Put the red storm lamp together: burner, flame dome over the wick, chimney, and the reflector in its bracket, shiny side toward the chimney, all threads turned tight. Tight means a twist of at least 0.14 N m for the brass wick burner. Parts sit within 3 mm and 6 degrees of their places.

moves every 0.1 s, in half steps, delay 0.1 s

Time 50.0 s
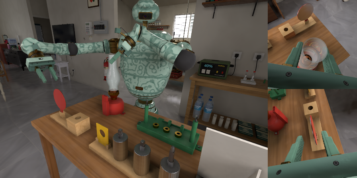C520 R396553406558571459442500419042e386520498 L466532428432570479482513598044e552521395

L502510500
L500508504
L500504504502500500500
L502502498504500500500
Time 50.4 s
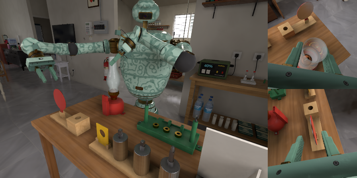C520 R396553406558571459442500419042e386520498 L466534428432570479482512598044e553523395

L503500494508500501500
L503500492508500503500
L503502492508500501500
L501502492508500501500
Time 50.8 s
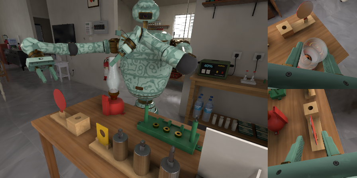C520 R396553406558571459442500419042e386520498 L466534426432571483482507598044e555526395

L501500492508500501500
L503500492508498501500
L503502492508500501500
L502504496504500502500
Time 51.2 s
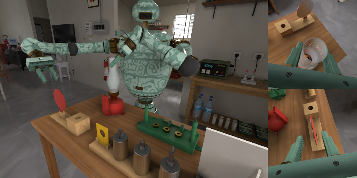C520 R396553406558571459442500419042e386520498 L466535424431571487482501598044e558528395

L502508500
L502510500
L500510500
L502498502
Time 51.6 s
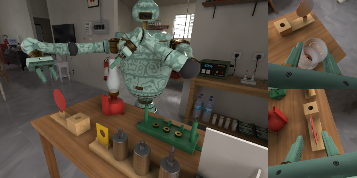C520 R396553406558571459442500419042e386520498 L467536424430571487482500598044e559530395

L500498502
hold
hold
hold
hold
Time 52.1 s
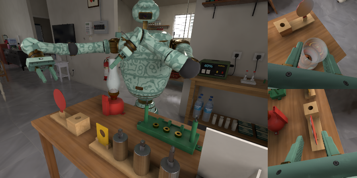C520 R396553406558571459442500419042e386520498 L466536424431571487482500598044e558529395

L500500500500500500523
hold
hold
L502498502
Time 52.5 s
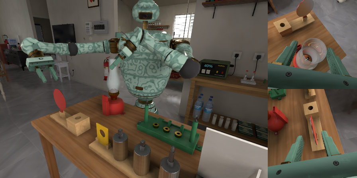C520 R396553406558571459442500419042e386520498 L467536424431571487482500598067e558530395

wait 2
L502472502
L504444502500500500503
L508424499
L516416497
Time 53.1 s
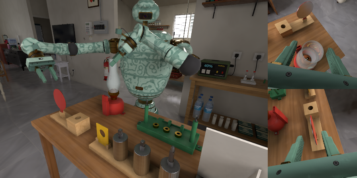C520 R396553406558571459442500419042e386520498 L467529424431571487482500598070e558520394

L535422487
L550434477
L552450477e546476496
L541466482
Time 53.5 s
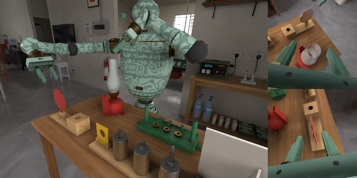C520 R396553406558570459442500419042e386520498 L475513421431571487482500598070e566510393

L521484490
hold
hold
hold
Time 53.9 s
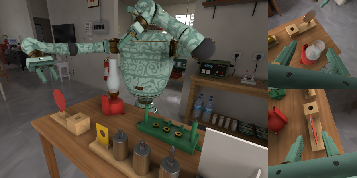C520 R396553406558571459442500419042e386520498 L479510419431571487482500598070e569509393

R506520497500500500493
R511540493500500500487
R515552489
R517550488500502500496
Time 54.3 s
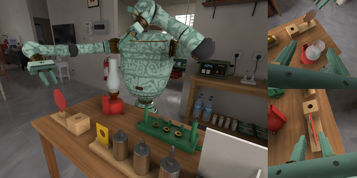C520 R398560405558571459442500419029e387524498 L479510419431571487482500598070e569509393

R519546486
R521540486500500500497
R521534486
R519528486
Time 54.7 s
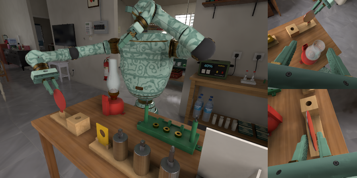C520 R403569402558571459442500419022e388528495 L479510419431571487482500598070e568509393

R511516493
hold
hold
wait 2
R500498502500500500478
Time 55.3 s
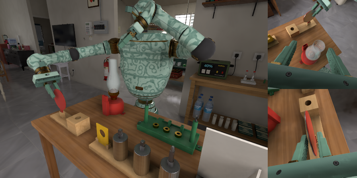C520 R404572401558571459442500419022e389529494 L479510419431571487482500598070e568509393

hold
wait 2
R502498500
hold
hold
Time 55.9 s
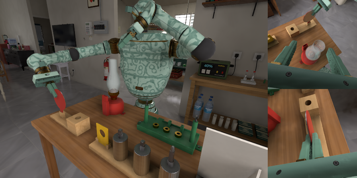C520 R404571401558571459442500419002e389529494 L479510419431571487482500598070e568509393

hold
R500472502
R502444502
R506424503
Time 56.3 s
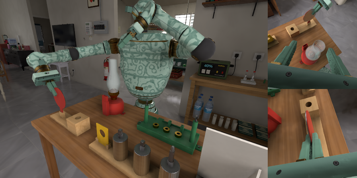C520 R404566401557571459441500419002e388527495 L479510419431571487482500598070e568509393

R516420505500500502500
R541430508
R567446512502500504500
R592460516505500506500
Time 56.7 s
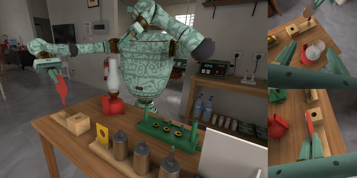C520 R412551402556572459441500419002e387521497 L479510419431571487482500598070e568510393

R604468519505500506500
R608472518505498506500
R610472518505498506500
R610472518505500506500
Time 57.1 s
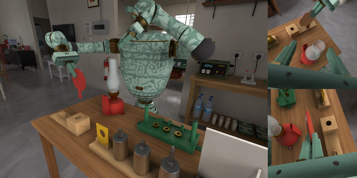C520 R435545406552576461441499419002e387519495 L479510419431571487482500598070e568510393

R608474518505500506500
R594476518504498504500
R580482515504498504500
R555498509
